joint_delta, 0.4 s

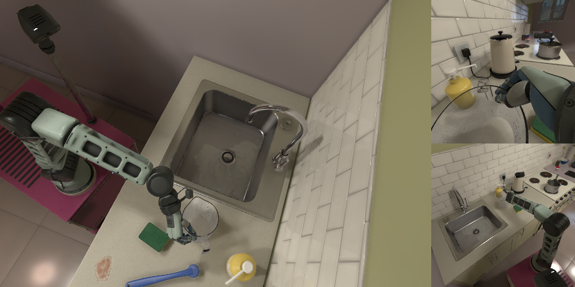R joints -29 7 -20 100 123 -41 -46, 920 -49 1086, 69 15 -70, 26 -96 5, 0, tips 13 34 104, 19 44 106, 4 44 105, -11 40 102, -23 41 92. Camera 932 -141 1997, -12 41 -90, 85 51 12

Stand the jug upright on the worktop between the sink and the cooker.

R499500501501500499502500t500529485i497483491m500497499r502491495l500500500
